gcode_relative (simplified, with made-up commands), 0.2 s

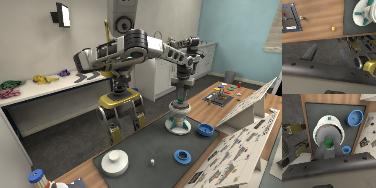R 358 156 211, 0 0 -100, 96 26 0, 27. L 251 403 276, 1 0 -100, -32 -95 -1, 70. Base. Camera 728 -448 578, -68 58 -44, 66 75 -3

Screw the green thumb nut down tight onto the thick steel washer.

T1 G91 G1 X-0.7 Y0.6 Z0.0 A0.0 B0.0 C-0.4 S38.1
